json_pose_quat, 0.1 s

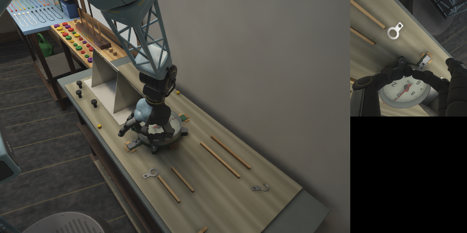R 548 -96 103, -9 13 -99, -57 81 16, 18, tips 0 -24 158, 30 100 174, 0 18 160, -30 100 174. Camera 268 -574 722, 46 56 -69, 78 -63 1
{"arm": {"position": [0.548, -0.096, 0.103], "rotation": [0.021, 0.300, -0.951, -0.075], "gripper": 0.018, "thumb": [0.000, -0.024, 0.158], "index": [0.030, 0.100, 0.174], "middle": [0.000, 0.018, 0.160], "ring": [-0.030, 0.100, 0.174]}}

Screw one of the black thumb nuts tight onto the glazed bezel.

{"arm": {"position": [0.549, -0.097, 0.095], "rotation": [0.021, 0.296, -0.952, -0.075], "gripper": 0.003, "thumb": [0.000, -0.011, 0.151], "index": [0.030, 0.096, 0.176], "middle": [0.000, -0.002, 0.148], "ring": [-0.030, 0.096, 0.176]}}
